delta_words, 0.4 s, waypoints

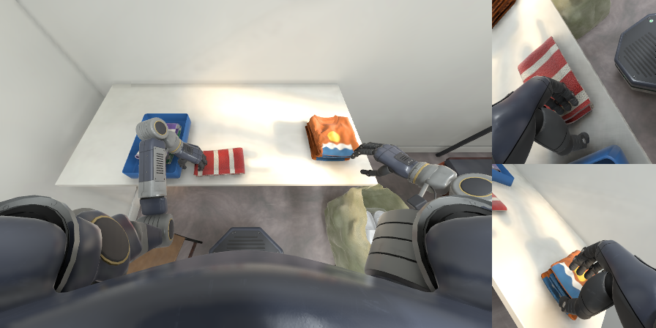R 386 490 262, -19 93 32, -46 -38 81, 45, tips 15 17 124, 21 77 126, 4 76 125, -12 76 122, -28 79 109. L -230 626 316, -26 97 -1, -96 -26 -5, 46, tips 15 -17 124, 21 -78 125, 4 -78 125, -12 -78 122, -28 -79 109. Base. Head 0 62. Camera 666, 0 88 47, 100 0 0

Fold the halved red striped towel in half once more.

R right 0t500500500i500500500m500499500r500500500l500499500 L left 3 near 1 tipleft 2 close 1t500500500i500501501r500500500l500500500 B501500500
